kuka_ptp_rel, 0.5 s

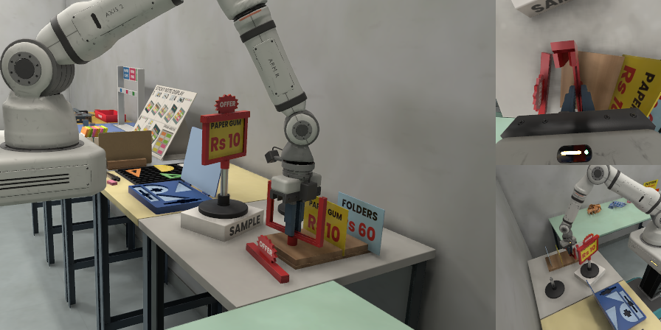R joints 35 52 100 1 28 45, 505 -313 58, 0 1 -100, 99 16 0, 10. Torso joints 607. Base. Camera -110 -1063 423, 53 82 -23, 84 -54 4

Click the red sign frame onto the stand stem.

PTP_REL {A1 -0.37, A2 -3.44, A3 1.21, A4 -0.04, A5 2.25, A6 0.91}
GRIP(7.8)
